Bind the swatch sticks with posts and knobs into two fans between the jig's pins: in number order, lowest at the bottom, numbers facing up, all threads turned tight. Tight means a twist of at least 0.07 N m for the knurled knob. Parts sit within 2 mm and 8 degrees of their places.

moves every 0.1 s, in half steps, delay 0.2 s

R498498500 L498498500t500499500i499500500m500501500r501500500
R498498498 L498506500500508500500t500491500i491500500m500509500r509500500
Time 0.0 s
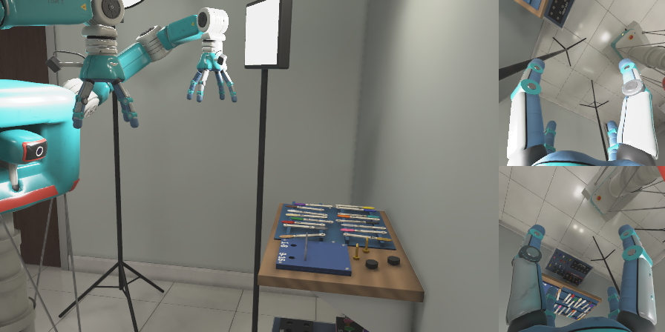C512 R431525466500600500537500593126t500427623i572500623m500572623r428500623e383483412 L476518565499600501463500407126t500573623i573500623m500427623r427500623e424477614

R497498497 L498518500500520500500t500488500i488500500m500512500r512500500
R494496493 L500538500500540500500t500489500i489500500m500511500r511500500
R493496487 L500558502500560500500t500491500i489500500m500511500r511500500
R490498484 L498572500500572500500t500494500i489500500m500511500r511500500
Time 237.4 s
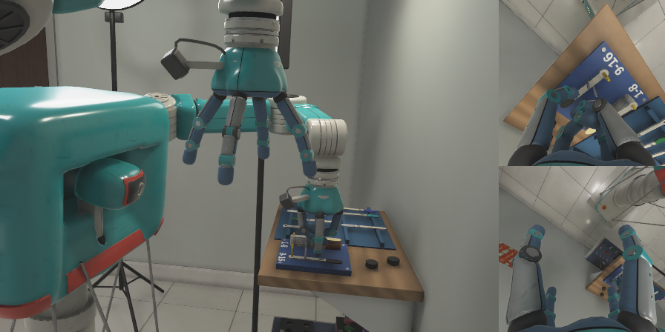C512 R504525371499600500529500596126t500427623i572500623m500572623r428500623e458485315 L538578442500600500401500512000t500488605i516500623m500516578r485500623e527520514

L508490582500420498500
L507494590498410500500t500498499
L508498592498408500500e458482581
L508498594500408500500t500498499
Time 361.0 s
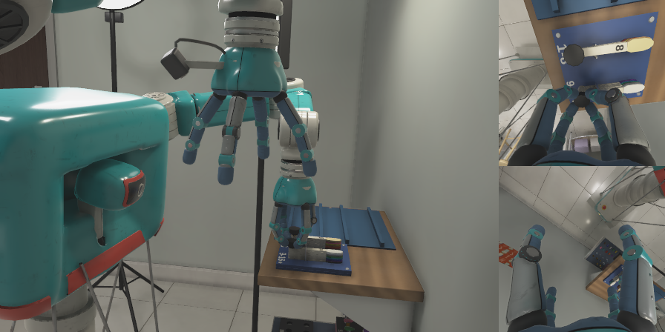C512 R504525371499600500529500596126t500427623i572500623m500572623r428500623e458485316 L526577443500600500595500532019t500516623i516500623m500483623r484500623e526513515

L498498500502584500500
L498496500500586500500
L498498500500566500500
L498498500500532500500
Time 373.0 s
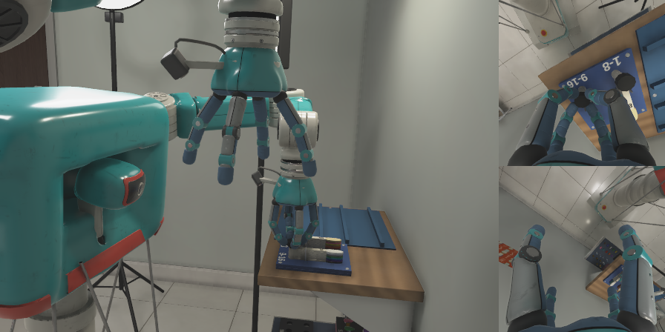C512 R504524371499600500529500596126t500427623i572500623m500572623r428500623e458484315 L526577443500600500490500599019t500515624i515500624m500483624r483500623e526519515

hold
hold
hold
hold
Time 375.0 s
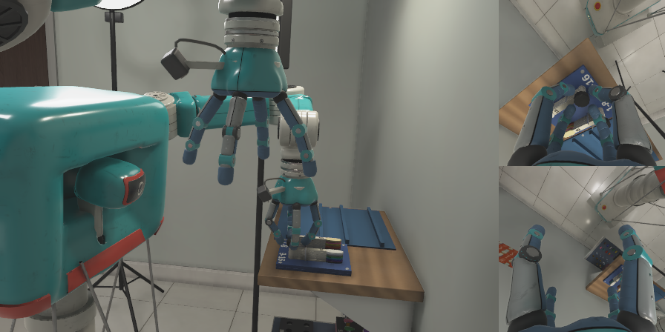C512 R504525371499600500529500596126t500427623i572500623m500572623r428500623e458484315 L526577443500600500401500483032t500523624i523500624m500477624r477500623e526517515

hold
hold
Lt500494500i494500500m500505500r505500500
Li493500500m500506500
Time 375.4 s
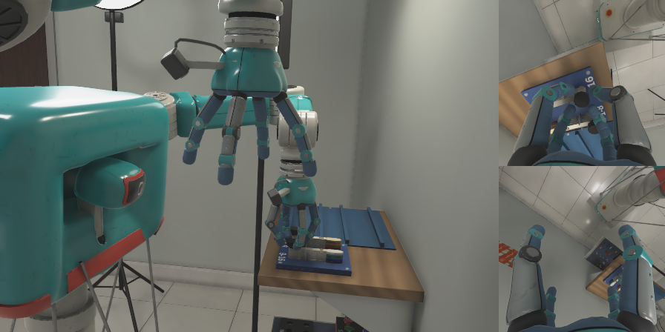C512 R504525371499600500529500596126t500427623i572500623m500572623r428500623e458484315 L526577443500600500404500473032t500523624i523500624m500477624r477500623e526517515

Lt500493499i493500499r506500499
Lt500493499i493500499m500507499r506500499
Lt500494499i493500499m500506499r505500499
Lt500498499i497500498m500504498r502500499
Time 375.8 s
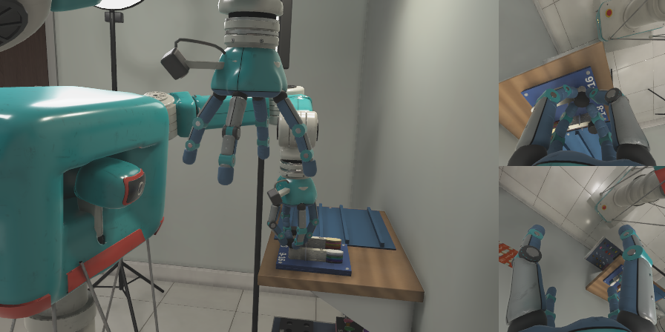C512 R504525371499600500529500596126t500427623i572500623m500572623r428500623e458484315 L526577443500600500404500474021t500516623i517500624m500482624r482500623e526517515

Lt500496497i493500496m500508496r506500497
hold
L498498500500504500500m500507497
L498498500500524500500
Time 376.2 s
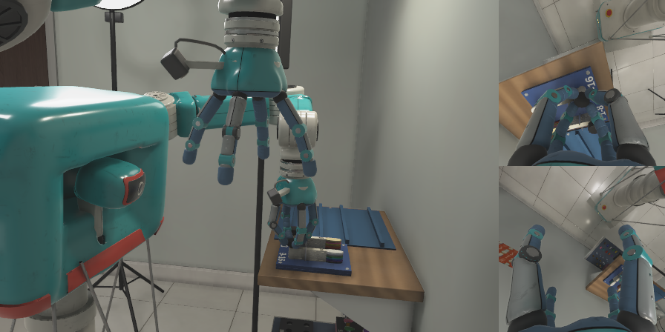C512 R504525371499600500529500596126t500427623i572500623m500572623r428500623e458484315 L526577443500600500404500474019t500515623i515500623m500483623r483500623e526517515

L498498500500546500500
L498498500500562500500
L498498500500572500500e500500500
L498498500500576500500
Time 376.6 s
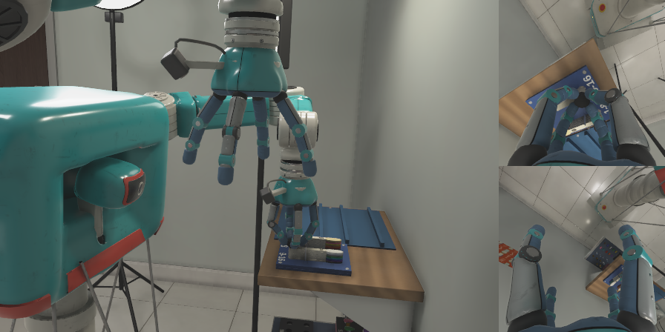C512 R504525371499600500529500596126t500427623i572500623m500572623r428500623e458484315 L526578443500600500400500503019t500515623i516500623m500483623r483500623e526518515

L500498500502572500500
L500498500502546500500
L500498500500518500500
hold
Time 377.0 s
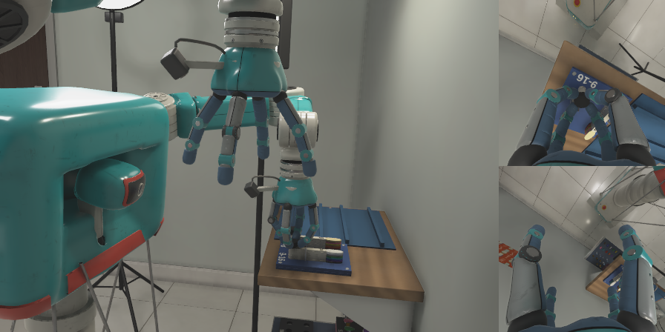C512 R504524371499600500529500596126t500427623i572500623m500572623r428500623e458484315 L526578443500600500412500548020t500516623i516500623m500483623r483500623e526518515

hold
hold
hold
hold
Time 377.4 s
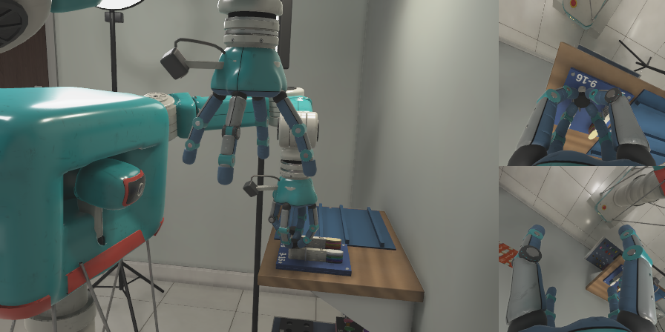C512 R504524371499600500529500596126t500427623i572500623m500572623r428500623e458484315 L526578443500600500413500549020t500516623i516500623m500483623r483500623e526518515

hold
L498498500500530500500
L498498500500554500500
L498498500500542500500
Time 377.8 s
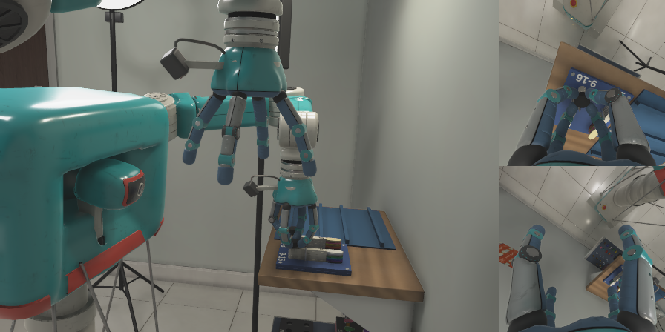C512 R504525371499600500529500596126t500427623i572500623m500572623r428500623e458484315 L526578443500600500417500556020t500516623i516500623m500483623r483500623e526518515

hold
hold
Li494501498r506501498
hold
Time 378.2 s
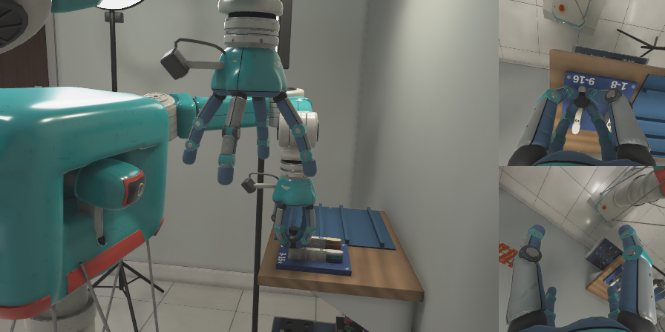C512 R504525371499600500529500596126t500427623i572500623m500572623r428500623e458484315 L526578443500600500429500570019t500516623i516500623m500483623r483500623e526519515

Lt500497499i496501498m500505498r504501498
Lt500499499i498500499m500502499r501500499
Lt500501500i501500500m500499500r499500500
Lt500502500i502500500m500498500r498500500
Lt500503500i503500500m500497500r497500500
